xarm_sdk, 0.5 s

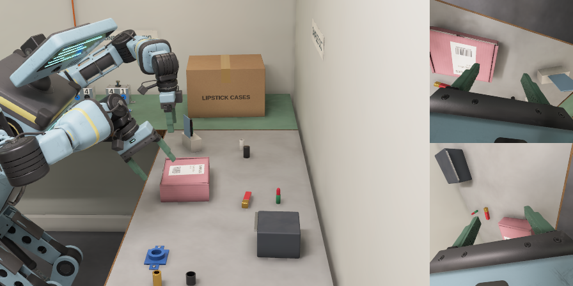R 539 -237 175, 57 3 -82, -82 -3 -57, 90. L 535 121 176, 6 1 -100, -4 100 0, 85. Base. Camera 794 -1712 818, -6 93 -36, 100 5 -2
right.set_servo_cartesian([538.9, -237.0, 175.5, -145.5, 0.4, -87.6])
right.set_gripper_position(692)
left.set_servo_cartesian([535.5, 121.1, 176.2, 179.8, 3.6, -177.9])
left.set_gripper_position(660)
base.move(0.0, 0.0, 0.0)

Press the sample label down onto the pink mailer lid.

right.set_servo_cartesian([538.8, -237.3, 176.0, -145.5, 0.4, -87.6])
left.set_servo_cartesian([526.6, 165.4, 202.8, 179.9, 3.7, -177.9])
left.set_gripper_position(698)
base.move(0.1, -0.1, 0.0)
